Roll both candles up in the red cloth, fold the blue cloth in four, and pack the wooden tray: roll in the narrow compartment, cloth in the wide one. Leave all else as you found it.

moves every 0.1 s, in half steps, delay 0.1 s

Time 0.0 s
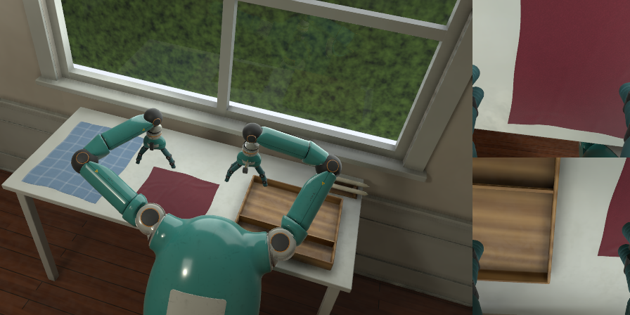C542 R538792549500600500402501517126t500425646i512574647m488574647e608754534 L446810585500600500599500484126t500575645i512426647m488426647e389771541

hold
B500498497
B501494490
B503488481
B504482471
B505477462
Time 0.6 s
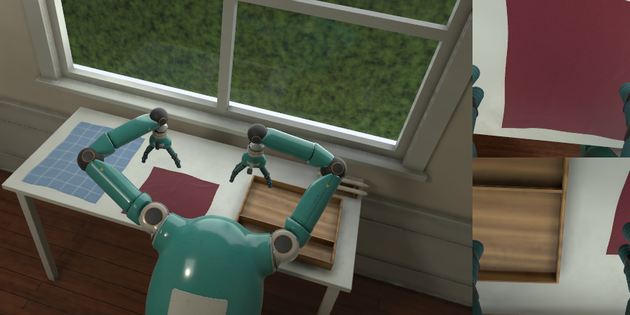C542 R545791547501600500402501521126t500425646i512574647m488574647e612754531 L454810588500600500598500480126t500575645i512426647m488426647e394772544

B505472454
B506468448
B506466444
B506465442
B506464441
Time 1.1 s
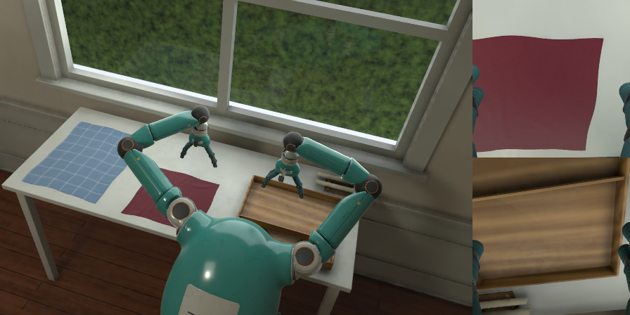C542 R581792537500600500409500541126t500425646i512574647m488574647e644754505 L500810595500600500592500460126t500575645i512426647m488426647e434771565

B507464441
B507466444
B506468448
B505472454
B504477461
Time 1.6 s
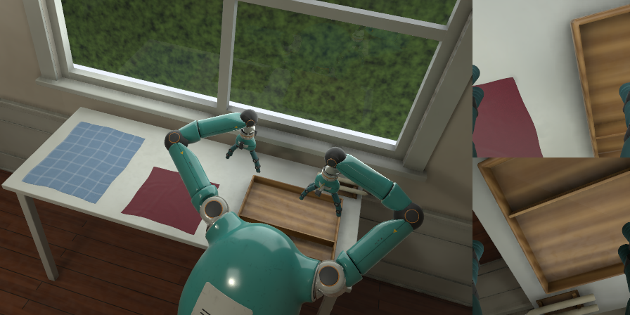C542 R610792521500600500418500557126t500425646i512574647m488574647e665754481 L542810593500600500582500443126t500575645i512426647m488426647e468771576

B504482470
B503487479
B501493489
hold
hold
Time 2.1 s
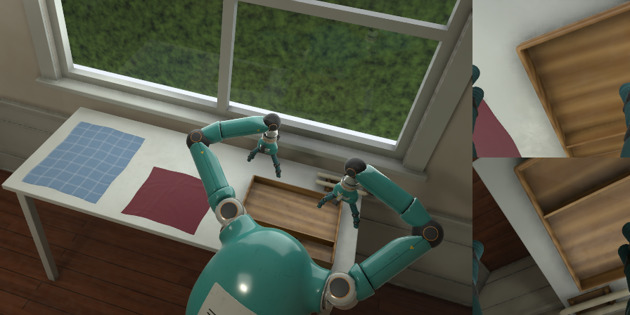C542 R622792511500600500423500564126t500425646i512574647m488574647e675754464 L560810589500600500577500437126t500575645i512426647m488426647e488771579

hold
hold
hold
hold
hold
R506504512500492498500t500508500i500492500m500492500 L512502503500492500500t500492500i500509500m500509500
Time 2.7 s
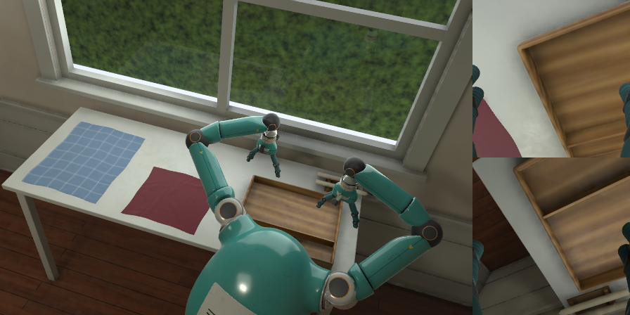C542 R622792512500600500423500564126t500425646i512574647m488574647e675754464 L560810589500600500577500437126t500575645i512426647m488426647e488771579

R511510523503482497500t500512500i500488500m500488500 L527504506499482498500t500488500i500512500m500512500
R521518542503468497500t500511500i500489500m500489500 L549506511497468497500t500489500i500511500m500511500e539498517
R529522560503454495500t500508499i500490499m500490499 L566508515495454495500t500492500i500511500m500511500e553494520
R534528574506444491500t500507500i500489500m500489500 L582510519493444494500t500493500i500511500m500511500
R537530578509438490500t500506500i500489500m500489500 L590510521494440492500t500494500i500511500m500511500
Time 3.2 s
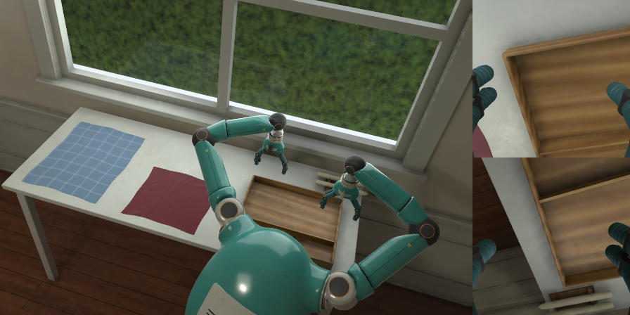C542 R627796522503600502408502540101t500440646i512558647m488558647e675760472 L572811592503600497592496461101t500561646i512442647m488442647e500770583

R539532581509436490500t500506500i500488500m500488500e501534533 L592512521494438492500t500494500i500511500m500511500
R540534583507436489500t500507500i500489500m500489500e497530532 L594512522494436492500t500493500i500511500m500511500
R540534583509436490500t500508500i500489500m500489500e500534529 L594510520494436492500t500492500i500511500m500511500
R540532583509434490500t500508500i500488500m500488500e500536527 L592510519494438492500t500492500i500511500m500511500
R540530583509434490500t500509500i500488500m500488500e496530526 L592510521496438493500t500491500i500512500m500512500
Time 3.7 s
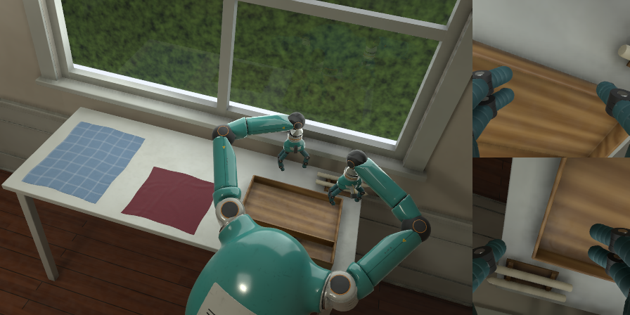C542 R637804542508599511401509488076t500449646i512542647m488542647e675768479 L595814597511599494599490513077t500551646i512458647m488458647e516768586

R540532583509436490500t500509500i500488500m500488500e494528525 L592512521496436493500t500491500i500512500m500512500
R540532583509436490500t500509500i500495500m500495500 L592512519494436492500t500491500i500511500m500511500
R540532583509436490500t500511500i500494500m500494500 L592510519494438492500t500489500i500506500m500506500
R540532583509436490500t500512500 L594512520494436492500t500488500i500504500m500504500
R541532581508436492500t500505500i500498500m500498500 L592512519494436492500t500495499
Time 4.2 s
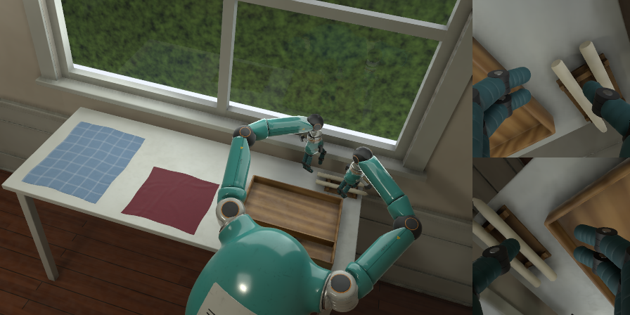C542 R648812565506598521426519435049t500463646i512529647m488529647e673776487 L620817602519598497574488566047t500537646i512474647m488474647e536768585

R538528576508440492500t500509498i500491498m500491498 L586510518496442493500t500492498i500508498m500508498
R534526567508448492500t500504500i500499500m500499500 L575508515495450495500t500496500i500500499m500500499
R523518551506462493500t500510497i500493498m500493498 L555506511497462495500t500492499i500504499m500504499
R515510532505474495500t500501501i500503501m500503501 L535504508499476498500t500499501i500497501m500497501
R507502516t500499501 L516502504500488498500i500497501m500497501
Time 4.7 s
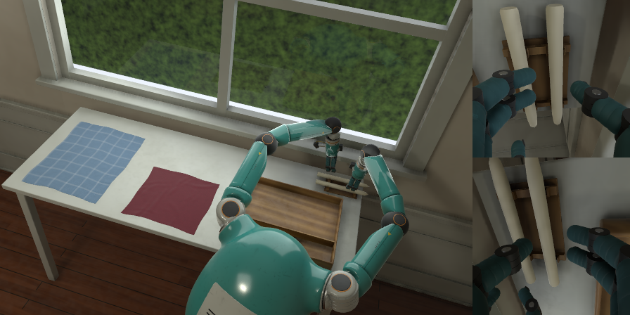C542 R657820583500596527467526409030t500475645i512522646m488522646e667783496 L641820606524597502533490594031t500526645i512478646m488478646e557771580

Rt500497501i500504501m500504501
R500500502
hold
R500502500500500500500 L500502500
R501510504 L504512501
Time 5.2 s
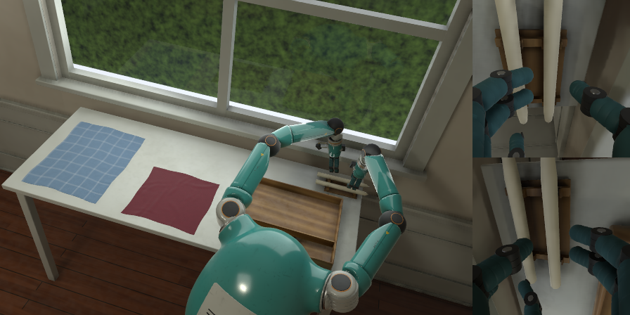C542 R658820585499596529473528408034t500474645i512525647m488525647e666784497 L643820607524597504528489595034t500526646i512475647m488475647e559771579

R501522506e500504502 L508524502
R502540511500498500500 L512540501
R503550515 L514550501e512518501
R502554517 L514554501
R501548515 L514548501500498500500
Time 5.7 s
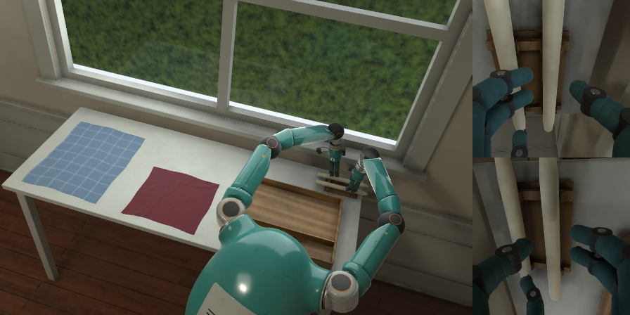C542 R658830588499596529474527408034t500474645i512525647m488525647e665788499 L646829607524597504528489595034t500526646i512475647m488475647e561776579

R500538510 L510538500
R500528508 L508528500
R501518506 L504520501
R499512504 L502512500
R500506502 L502508500
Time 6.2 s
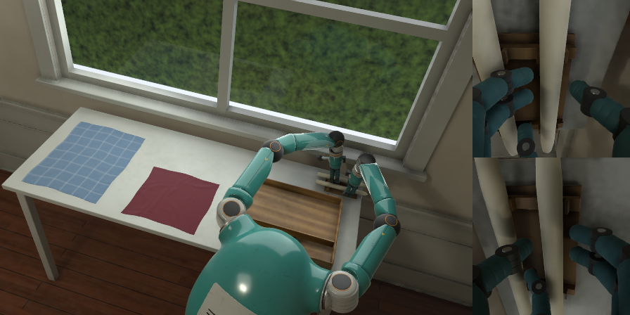C542 R658837590499596529474528408034t500474645i512525647m488525647e664792500 L648837607524597504527489596034t500526646i512476647m488475647e563779579

hold
L500502500
Li500498500
Rt500504500i500495500m500495500 Lt500495500i500503500m500505500
Rt500512500i500487500m500487500 Lt500487500i500511500m500512500
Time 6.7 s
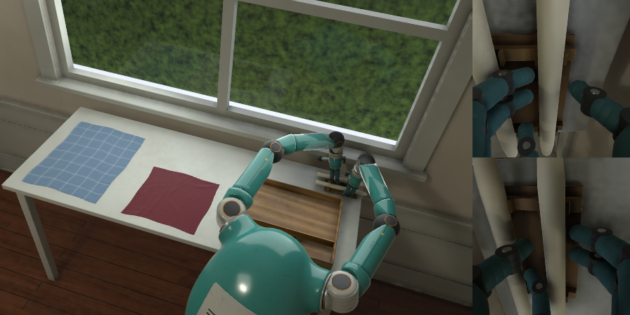C542 R658838591499596529474528408034t500474645i512525647m488525647e664792500 L648838607524597504527490596034t500526646i512476646m488475647e563780579

Rt500512500 Lt500492500i500505501m500506500
Rt500503499i500497499m500497499 Lt500494498i500504499m500504499
Rt500504497i500496497m500496497 Lt500490496i500508497m500508497
Rt500510495i500492496m500492496 Lt500485493i500513495m500512495
Rt500513494i500491496m500490496 L500500500
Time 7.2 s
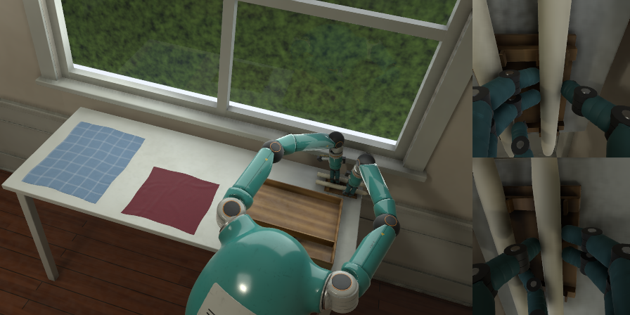C542 R658838591499596529474528408018t500482645i512517646m488517646e664792500 L648838607524597504527489596017t500517645i512483646m488483646e563780579

Rt500512495 Lt500486494m500511496
Rt500512496i500490497m500490497 Li500512496
hold
hold
R500494500 L500494500
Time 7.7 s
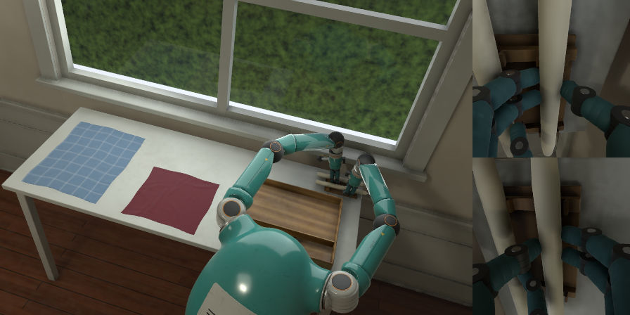C542 R658838591499596529474528408016t500483645i512516646m488516646e664792500 L648838607524597504527489596015t500516645i512484646m488484646e563780579

R500488498 L500486500
R500474498 L500472498
R500460498 L499460498
R496446493500502500500 L497446493500502498500
R491438486500504500500 L493438486501504496500
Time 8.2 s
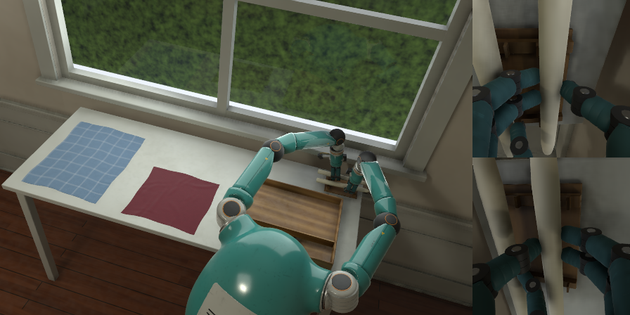C542 R658832590499596529474528408016t500483645i512516646m488516646e663788500 L648832607525597504527489596015t500516645i512484646m488484646e563776578

R482442469498508501500 L484442470500508498500
R470452450493512504500e523466472 L478452452498514500500
R460472431490518506500 L470470434496520501500
R451484419486522507500 L463484422495522503500
R448492414484524509500 L460490415495524505500
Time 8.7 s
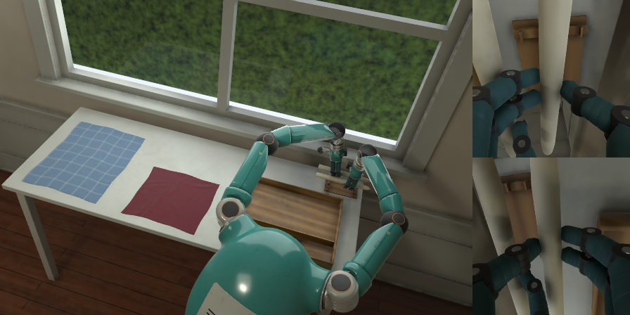C542 R651820577500597524462522410016t500483645i512516646m488516646e669781492 L642820595526597500539490592015t500516645i512484646m488484646e552768580

R448492412483524510500e526488467 L462492415493524504500e464478504
R449494410483524510500 L462492415493524504500
R448494412486524509500 L462492415493524504500
R451494419486522509500 L463492420493524504500
R457494429486520507500 L469494431495520505500
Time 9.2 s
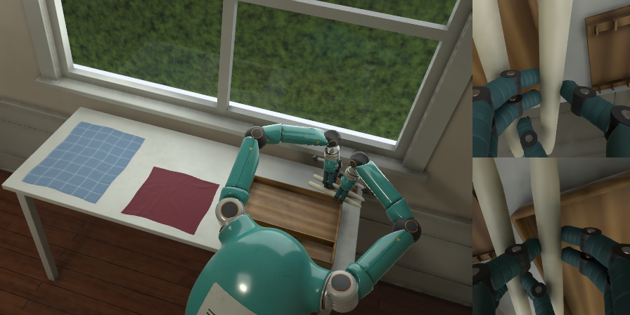C542 R638818556497599513444509418016t500483645i512516646m488516646e675779486 L632818574521597491556496583015t500516645i512484646m488484646e545764581

R469496448488514506500e508488483 L476496451495514503500
R479498466493508504500e505490489 L485496468497510503500
R489498485495504503500 L493498484498506501500
hold
R500500500 L500500500
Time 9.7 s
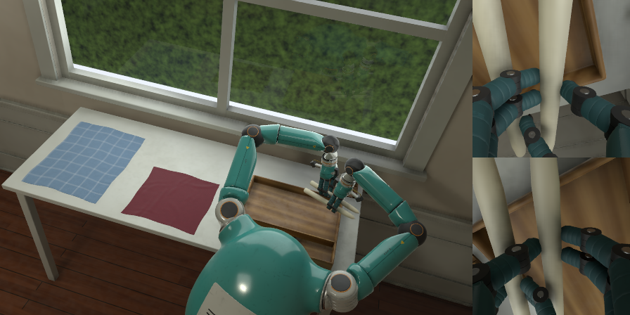C542 R631817544494600506434500425016t500483645i512516646m488516646e677778482 L626817561517597485566500575015t500516645i512484646m488484646e542763581

hold
hold
B499502501
B498505503
B496508504
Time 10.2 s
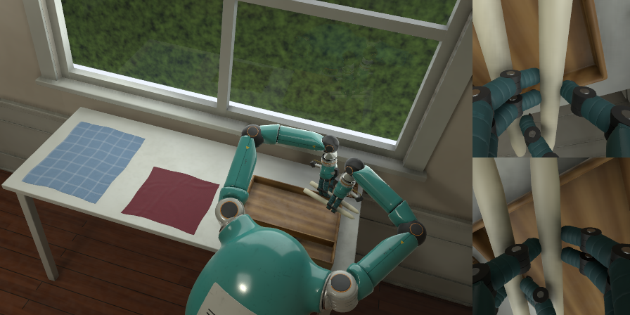C542 R630817544493600505435500424016t500483645i512516646m488516646e676778483 L625817562517597485566500575015t500516645i512484646m488484646e541763582

B494511506
B493514508
B492517510
B490520511
B488522512
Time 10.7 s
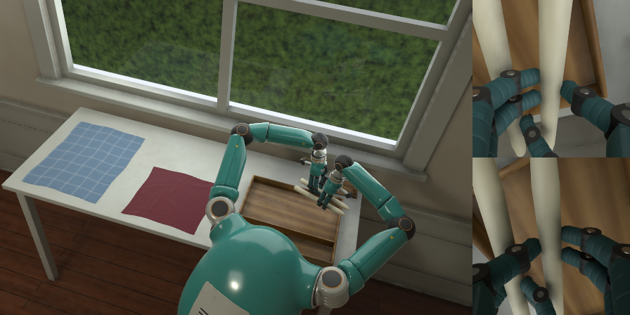C542 R620817548493600505437500422016t500483645i512516646m488516646e669778487 L615817566517597485564500577015t500516645i512484646m488484646e532763583

B487525514
Rt500513495i500491497m500490496 Lt500487495i500513495m500510497 B486528515
B485530516
B484531518
B483533519
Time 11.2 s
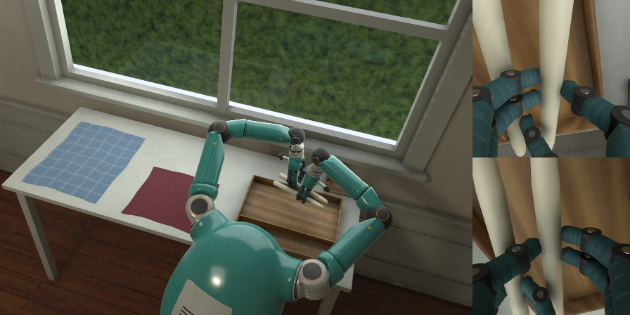C542 R598817555493600505441500419015t500483645i512516646m488516646e651778497 L592817572518597486559500580015t500516645i512484646m488484646e509763585

B482535520
B481537520
B481538521
B480538521
B480538522
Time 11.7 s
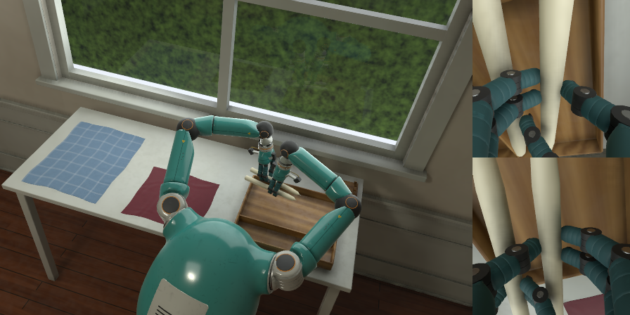C542 R568817563493600504448500415015t500483645i512516646m488516646e627778508 L561817580519597488553500585015t500516645i512484646m488484646e478763586

B480539522
B480540522
B480539522
B480539522
B480538521
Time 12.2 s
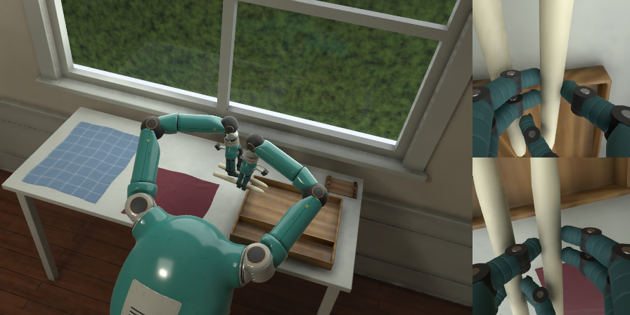C542 R536817568493600504455500411015t500483645i512516646m488516646e599778519 L528817585520597489546500589015t500516645i512484646m488484646e444763584

B481537520
B482536520
B482534519
B483532518
B484531517
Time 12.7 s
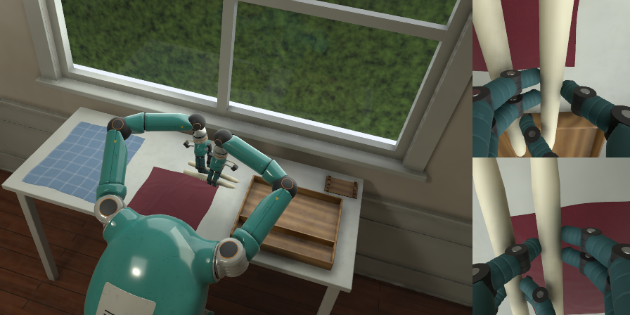C542 R506817571492600503462500408015t500483645i512516646m488516646e571778527 L496817587521597491539500592015t500516645i512484646m488484646e413763580

B485529516
B487526515
B488524514
B489521512
B491518510
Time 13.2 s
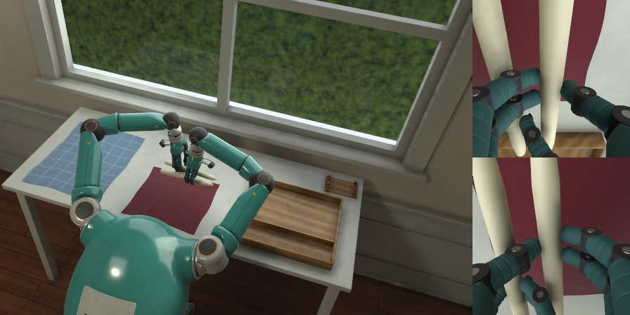C542 R483817572492600503467500406015t500483645i512516646m488516646e550778532 L473817587522597492534500594015t500516645i512484646m488484646e389763575

B493515508
B494513507
B495510505
B497506504
hold
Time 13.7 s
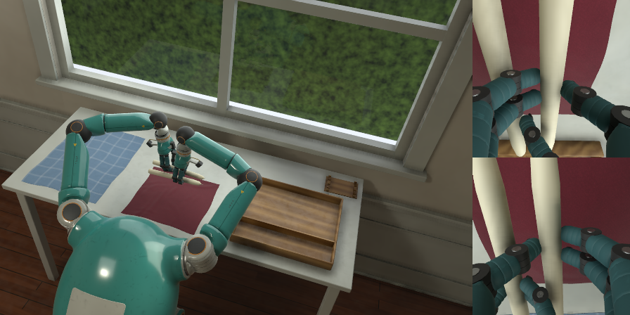C542 R472817572492600502470500405015t500483645i512516646m488516646e539778534 L461816586522597493531500595015t500516645i512484646m488484646e376763572

hold
hold
hold
hold
R500512500 L502512500
R502526500 L502528500
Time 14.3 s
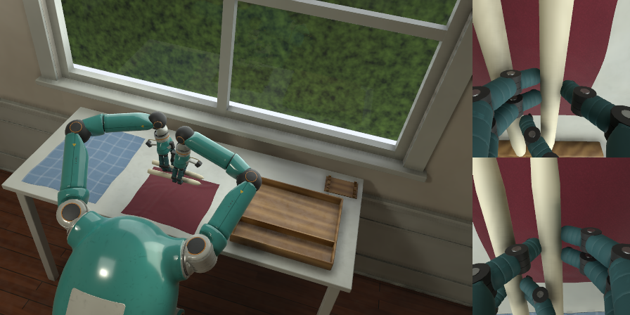C542 R472817572492600502470500405015t500483645i512516646m488516646e539778534 L461817587522597493531500595015t500516645i512484646m488484646e376763572

R504548501 L504550501
R504564501500502500500 L506564501
R504570501 L506570501
R503566503 L504568501
R502552500e511524498 L504554501
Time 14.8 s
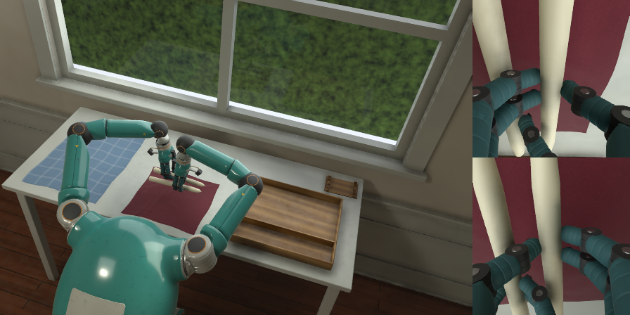C542 R473830572492600502469500405015t500483645i512516646m488516646e541785534 L462830587522597493531500595015t500516645i512484646m488484646e376769574

R500538500e509516498 L502538500
R500526500e504510499 L500526500502500500500e503506503
R500520500 L500520500e502500500
R500514500 L500514500
R500510500 L500510500
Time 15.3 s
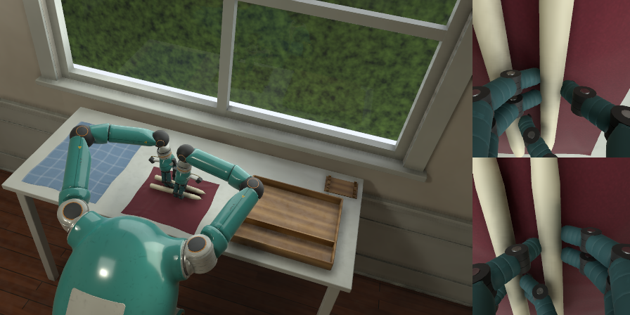C542 R473840572492600503469500405015t500483645i512516646m488516646e542789534 L463840587521597493531500595015t500516645i512484646m488484646e377772576

R500504500
hold
Lt500486494i500511496m500511496
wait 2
L500502500
hold
R500502500
L500504500
hold
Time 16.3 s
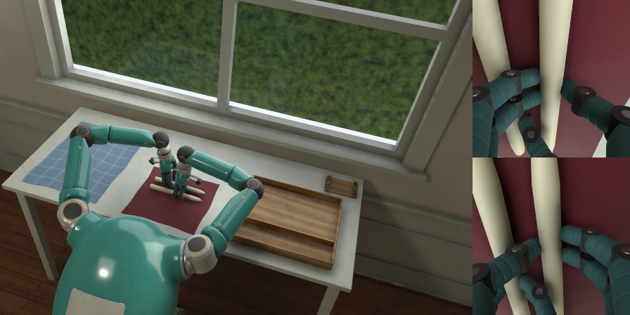C542 R473842572492600503469500405015t500483645i512516646m488516646e542790534 L463842587521597493531500595015t500516645i512484646m488484646e378773576

hold
L500500500
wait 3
Rt500508497i500495499m500494498 Li500510497m500510497
Rt500501500i500499500m500499500 L500502500t500493497i500505498m500504498
Rt500499500i500501500m500501500 L500504500t500503500i500497500m500497500
Rt500497500i500502500m500502500 Lt500507500i500493500m500493500
Rt500497500i500504500m500503500 Lt500507500i500492501m500492501
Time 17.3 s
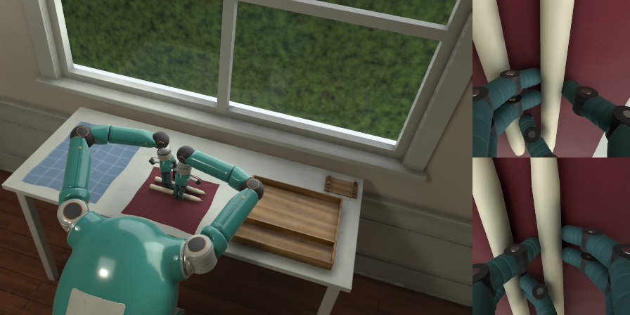C542 R473842572492600502469500405019t500481645i512517647m488517646e542790534 L463842587522597493531500595019t500519645i512483646m488483646e378773576

Rt500497500m500504500 L500502500i500492501m500495500
Ri500504500 Li500492502m500498500
Li500493502
Ri500503500 Li500493502
Lt500499500
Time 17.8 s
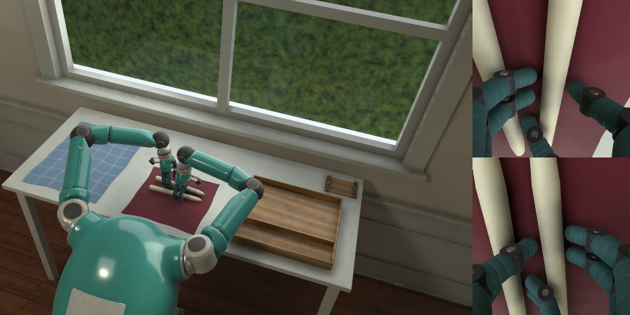C542 R473842572492600502469500405026t500478645i512521646m488521646e542790534 L463842587521597493531500595030t500525645i512478646m488477646e378773576

hold
Rt500499500i500503500m500501500 Li500494502
Li500494502
R500498500t500498500 L500502498
Ri500500501 L500500498i500494502
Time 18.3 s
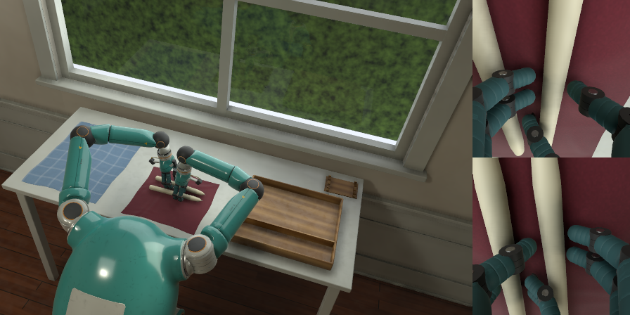C542 R473842572492600502469500405028t500477645i512524646m488522646e542790534 L463842587521597493531500595030t500524645i512477646m488477646e378773576

R500496500 L500498500
R500490500i500499500 L500492500
R500482500 L500484500
R502472500 L500472500i500502499
R507466504 L497464503i500504499
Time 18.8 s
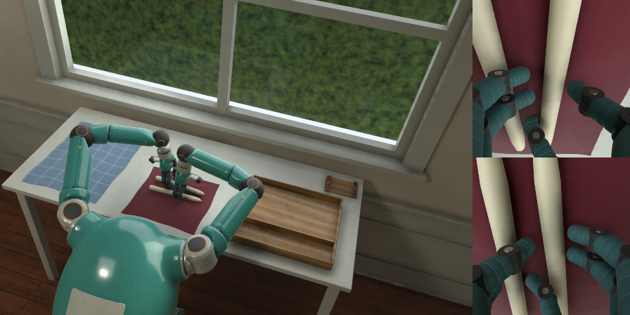C542 R473838572492600502469500405030t500476645i512523646m488522647e542789534 L463838587521597493531500595032t500524645i512472648m488477646e377772576

R518464512 L491462512501500504500i500504499
R535466525499500498500 L480466526502500509500
R555472537499500496500 L472472541503500513500
R573480550499502494500 L463478553504500517500
R582484554498502491500e510488490 L458482558506500520500i500501500
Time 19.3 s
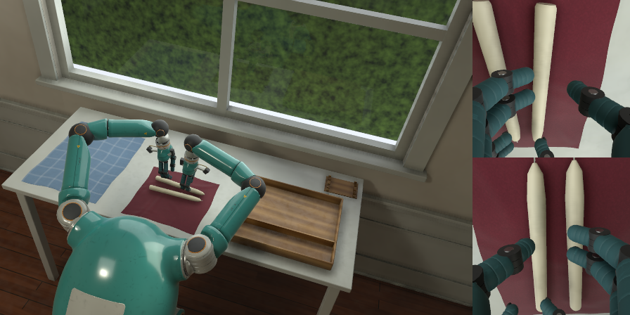C542 R485830580495600502468500405030t500476645i512523646m488522647e544786532 L457830596513599496531500595030t500524645i512476647m488477646e378768574

R581486551498500491500e506488493 L458486556506500518500
R566488544499500494500e503492497 L466488550505500515500
R546492531499500496500 L475490535504500511500
R528496519 L485494521503500507500
R512498509500500498500
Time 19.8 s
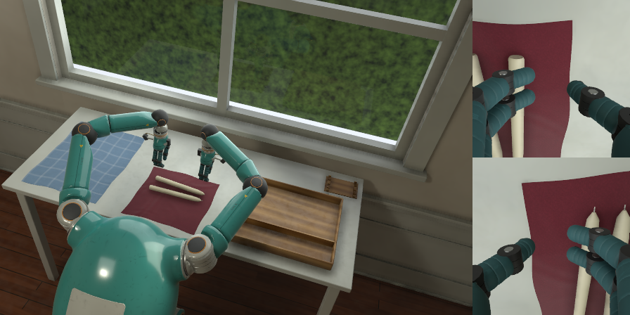C542 R500827589499600500468499405030t500476645i512523646m488522647e545784531 L449827607501600499532500595030t500524645i512477647m488477646e380768574

hold
hold
R499512498t500497500i500503500m500504500 L500510498t500503500i500497500m500497500
R499524498500498500500 L501524496500498502500
R501540496m500503500 L499540494t500503500
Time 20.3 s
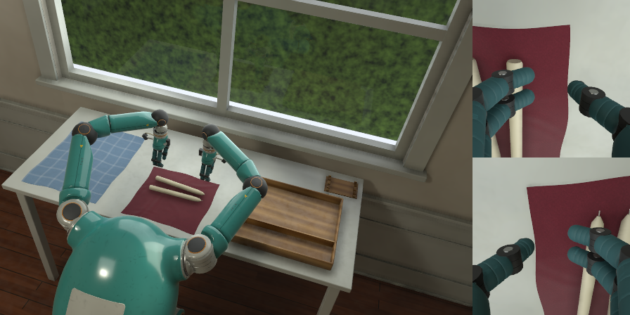C542 R501829590500600500468500405033t500474645i512524646m488524647e545784531 L448828607500600500531500595033t500525645i512476647m488476646e381768574

R499548496498498500500 L500550492
R499548496498498500500 L499550494500498500500
R499542498 L501542496e501510504
R500532498 L500532498
R500522500 L500520498
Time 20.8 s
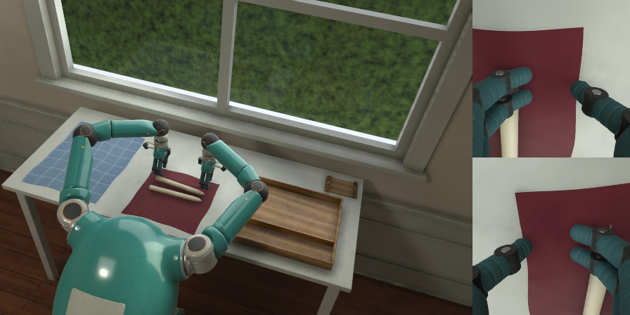C542 R501841589500600499470499405036t500473645i512526646m488526647e547791531 L448840605499600499530501595036t500527645i512474647m488474646e380772576

R500514500 L498514500
R500508500 L500510500
hold
hold
Rt500500501
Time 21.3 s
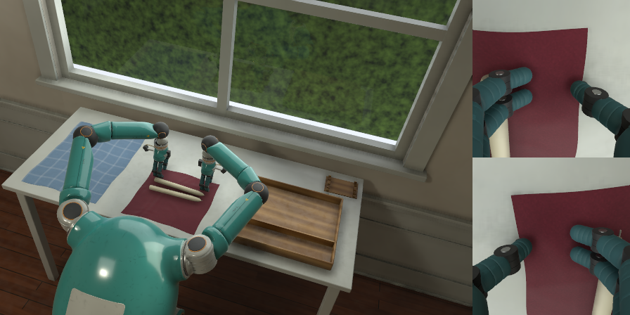C542 R501842589500600499470499405036t500473645i512526646m488526646e547792531 L448842605500600500530501595036t500527645i512474647m488474646e380773576

R500506500 L500504500498500501500
L500506500
Ri500501501
L500508500t500500501
hold
